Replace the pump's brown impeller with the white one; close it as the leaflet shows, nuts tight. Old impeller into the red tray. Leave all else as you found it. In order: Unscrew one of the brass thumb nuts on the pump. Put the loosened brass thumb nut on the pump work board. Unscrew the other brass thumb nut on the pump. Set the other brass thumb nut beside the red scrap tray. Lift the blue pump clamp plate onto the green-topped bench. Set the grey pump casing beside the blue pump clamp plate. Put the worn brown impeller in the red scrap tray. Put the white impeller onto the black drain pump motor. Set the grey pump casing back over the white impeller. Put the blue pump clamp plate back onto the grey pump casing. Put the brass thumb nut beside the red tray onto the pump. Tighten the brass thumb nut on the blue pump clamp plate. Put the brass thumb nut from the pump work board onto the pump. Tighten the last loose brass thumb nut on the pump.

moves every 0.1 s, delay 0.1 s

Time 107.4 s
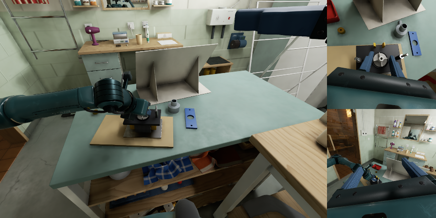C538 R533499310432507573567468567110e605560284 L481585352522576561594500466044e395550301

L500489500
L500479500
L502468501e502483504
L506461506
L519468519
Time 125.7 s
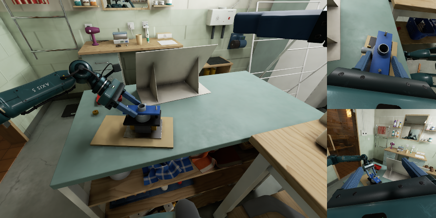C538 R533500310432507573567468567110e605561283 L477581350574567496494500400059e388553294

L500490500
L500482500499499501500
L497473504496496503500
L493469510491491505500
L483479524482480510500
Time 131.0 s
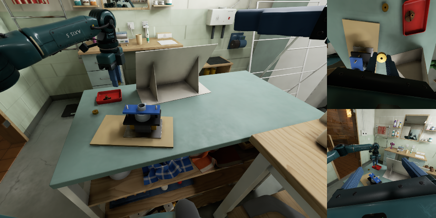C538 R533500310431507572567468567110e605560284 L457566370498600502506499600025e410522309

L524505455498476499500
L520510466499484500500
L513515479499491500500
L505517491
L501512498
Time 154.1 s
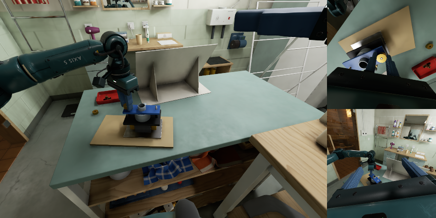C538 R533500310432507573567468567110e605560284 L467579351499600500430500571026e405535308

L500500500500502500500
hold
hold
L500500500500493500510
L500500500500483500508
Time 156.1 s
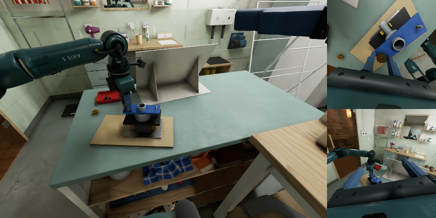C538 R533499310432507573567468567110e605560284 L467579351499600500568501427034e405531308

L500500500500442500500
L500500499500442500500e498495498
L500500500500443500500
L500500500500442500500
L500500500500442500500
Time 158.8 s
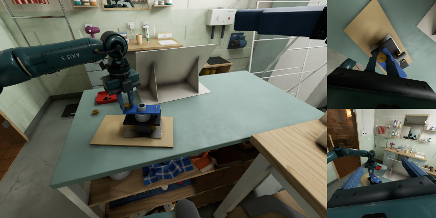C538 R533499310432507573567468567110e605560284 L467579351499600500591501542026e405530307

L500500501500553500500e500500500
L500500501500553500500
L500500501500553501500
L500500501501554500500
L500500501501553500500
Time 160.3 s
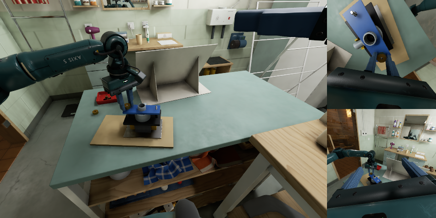C538 R533500310432507573567468567110e605560284 L467579351499600500418499443026e405533308

L500500500500539500500
L500500499500539500500
L500500499500537500500
L500500499500523500500
L500500500500509500500
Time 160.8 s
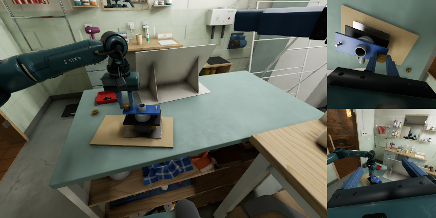C538 R533500310432507573567468567110e605560284 L467579351499600500400499503026e405534308

hold
hold
L500500500500511500500
L500500500500522500500e499497499
L500500500500526500500
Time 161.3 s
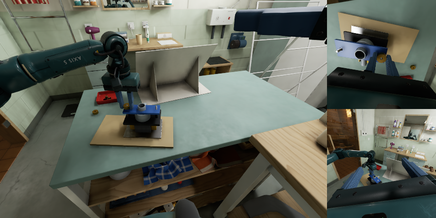C538 R533500310432507573567468567110e605560284 L467579351499600500402499520025e405534308

L500500500500525500500
L500500500500516500500
hold
hold
L500500500500502500515
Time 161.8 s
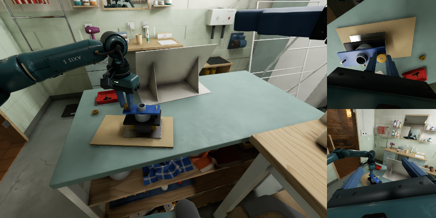C538 R533500310432507573567468567110e605560284 L467579351499600500409499541025e405534308

hold
hold
hold
L500498500
L500490500
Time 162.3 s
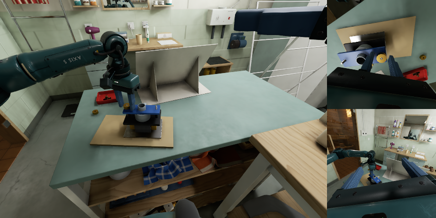C538 R533500310432507573567468567110e605560284 L467579351499600500410499543040e405533308

L498480501500498500500
L489475506500489500500
L478477511500477500500
L467486518500462500500
L461496521500450500500
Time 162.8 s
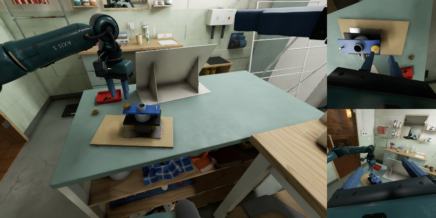C538 R533500310432507573567468567110e605560284 L458568356499600500400499509040e403529306

L461500521500446500500
L463500520500444500500
L465500518500444500500e494496495
L467501518501445500500
L468502517501445500500
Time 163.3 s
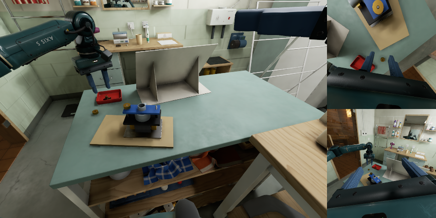C538 R533500310432507573567468567110e605560284 L438568367500600500444500417040e399529303

L469505517500445500500
L470511517500444500500
L472517515500444500500
L476525513500445500500
L481532511500446500500
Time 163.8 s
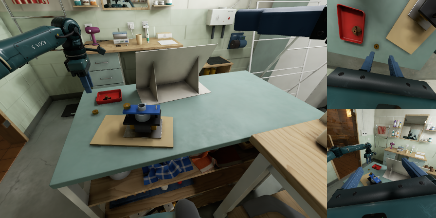C538 R533499310432507573567468567110e605560284 L422576375500600500545500411040e399532304

L487536507500451500500
L492537504501457500500
L496537502501465500500
L499535500500474500500
L500528500500486500500
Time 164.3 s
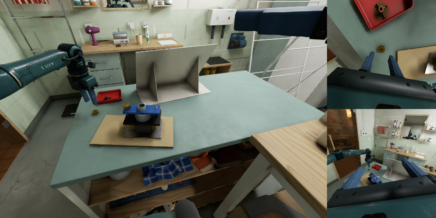C538 R533499310432507573567468567110e605560284 L418596377500600500594500465040e399540304

L500519500
L500509500
hold
hold
hold
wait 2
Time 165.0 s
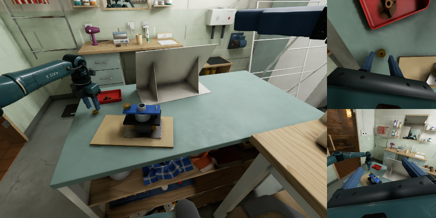C538 R533500310432507573567468567110e605560284 L418601377500600501595501468040e399542304

hold
L500507500
L500514500
L500517500e501503500
L500515500
L500508499
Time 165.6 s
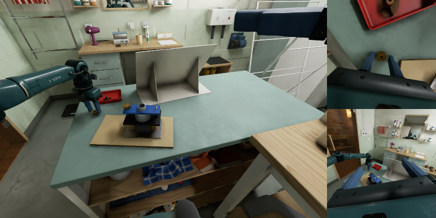C538 R533500310432507573567468567110e605561284 L418608377500600500595500468040e399544304

hold
hold
hold
L500500501500500500460
hold
hold
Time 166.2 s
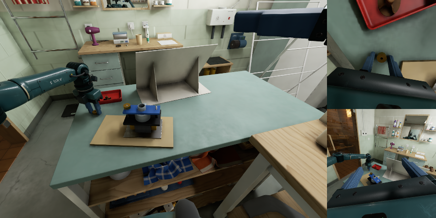C538 R533500310432507573567468567110e605561284 L418608377500600501595500468029e399545304

hold
hold
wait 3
L500485499
L500469499500498500500
L500459500500492500500
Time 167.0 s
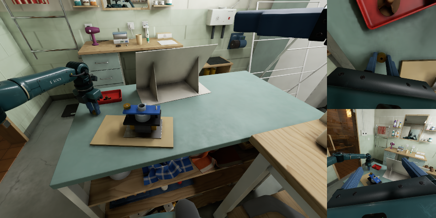C538 R533500310432507573567468567110e605561284 L418604377500600501595501468026e398542304

L501456500500486500500
L503453499500481500500
L506452498499478500500
L515455495499474499500
L526460491499471499500
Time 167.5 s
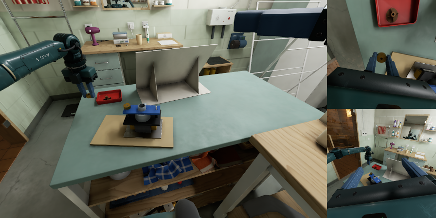C538 R533500310432507573567468567110e605561284 L420579377500600501600500501026e399532304

L538470486500468500500
L547480483500464500500
L552491481499461500500e509492504
L556497480499459499500e513493507
L557499480499459499500e516496509
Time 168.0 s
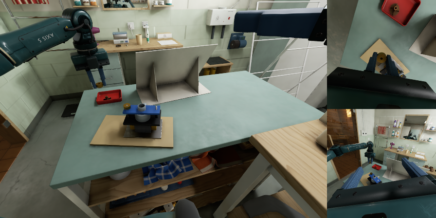C538 R533500310432507573567468567110e605560284 L444567368499600501577500563026e404527306

L556500480499460499500e519496510
L556501480499462499500e523494511
L556500480500465499500
L556499480500468499500
L554500481499472500500
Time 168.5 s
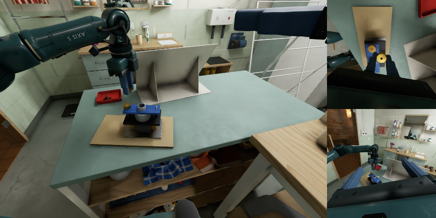C538 R533499310432507573567468567110e605560284 L475566356499600501517499599026e417523312

L546505484499479500500
L536510487500485499500
L520514492500492499500
L507515497
L502510500
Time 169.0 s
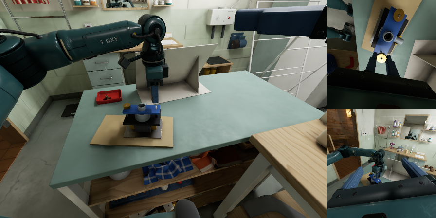C538 R533499310432507573567468567110e605560284 L494571349499600500488499599026e427524315

L500504500
hold
hold
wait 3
L500503500
L500507500
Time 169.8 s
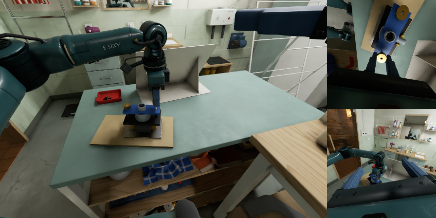C538 R533499310432507573567468567110e605560284 L494573349500600500488500599026e427525315

L500509500
L500508501
L500505500
hold
hold
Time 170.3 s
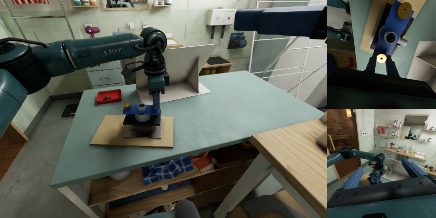C538 R533499310432507573567468567110e605560284 L494577349500600500488500599026e426527315

hold
L500504500
L500507500500504500500
L500505500500524500500
L500503500500547500500
L500503500500557500500
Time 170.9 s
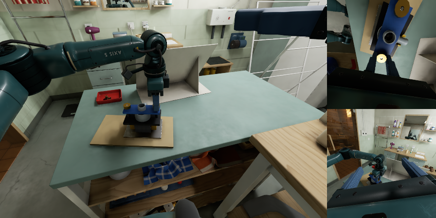C538 R533499310432507573567468567110e605560284 L494578350500600500513500599026e426528316

L500503500501559500500
L500503500501559500500
L500503501501560501500
L500503501501559501500
L500503500500559500500
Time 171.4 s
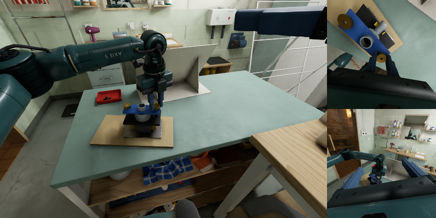C538 R533499310432507573567468567110e605560284 L494578350499600501595500532026e427530316

L500503500500559500500
L500503500500559500500
L500503500500560500500e500500500
L500503500501560500500
L500503500501558500500
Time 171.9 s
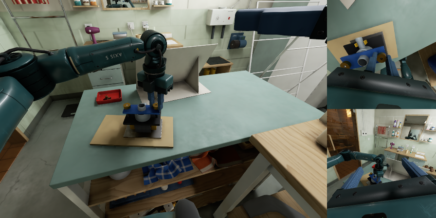C538 R533499310432507573567468567110e605560284 L494578350500600500571500429026e426531316

L500503500500559501500
L500503500500559501500
L500503500500560501500
L500503500501559500500
L500503500501559500500
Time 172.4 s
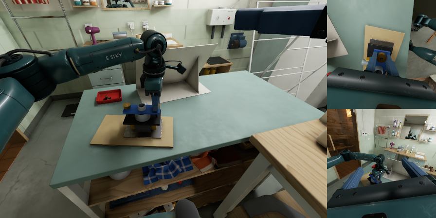C538 R533499310432507573567468567110e605560284 L494578350500600500468500405025e426533316

L500503500500559501500
L500503500500559501500
L500503500500559500500
L500503500500559500500
L500503500500559500500
